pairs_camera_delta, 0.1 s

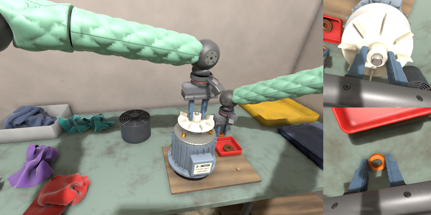R 323 138 857, 0 86 50, -99 7 -12, 29. L 126 26 566, 1 86 50, -99 8 -12, 33. Camera 566, 0 -87 -50

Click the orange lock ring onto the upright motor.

R: position x=+0 y=+0 z=+1 rotation rx=+0.0 ry=+0.1 rz=-0.1 grip=-29 | L: position x=-1 y=-1 z=+1 rotation rx=-0.1 ry=-0.1 rz=+0.2 grip=-33
